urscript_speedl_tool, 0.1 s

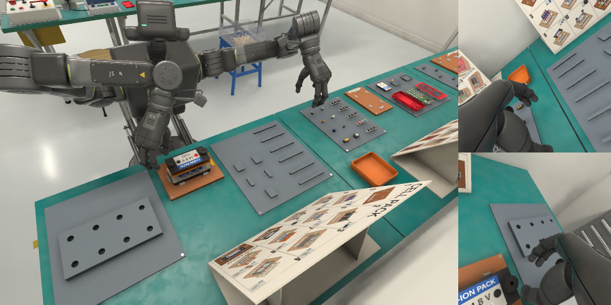R -164 527 435, 0 100 0, -40 0 -92, 38, tips 15 20 124, 24 73 125, 6 73 126, -10 40 66, -21 40 59. L 291 491 700, -1 100 0, -51 0 86, 74, tips 15 -2 124, 24 -91 126, 7 -91 125, -10 -40 66, -21 -39 59. Base. Camera 639, 4 75 66, 100 -5 0

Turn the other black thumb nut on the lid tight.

speedl(in_tool([-0.048, 0.047, -0.023, 0.00, -0.02, -0.71]), a=5) # right
rq_move(153) # right
set_thumb([0.000, 0.000, 0.000]) # right
set_index([0.000, 0.000, 0.000]) # right
set_middle([0.000, 0.000, 0.000]) # right
set_ring([0.000, 0.000, 0.000]) # right
set_little([0.000, 0.000, 0.000]) # right
speedl(in_tool([0.003, 0.001, -0.002, 0.00, 0.00, 0.00]), a=5) # left
rq_move(60) # left
set_thumb([0.000, 0.000, 0.000]) # left
set_index([0.000, 0.000, 0.000]) # left
set_middle([0.000, 0.000, 0.000]) # left
set_ring([0.000, 0.000, 0.000]) # left
set_little([0.000, 0.000, 0.000]) # left
set_base([0.000, 0.000, 0.00])
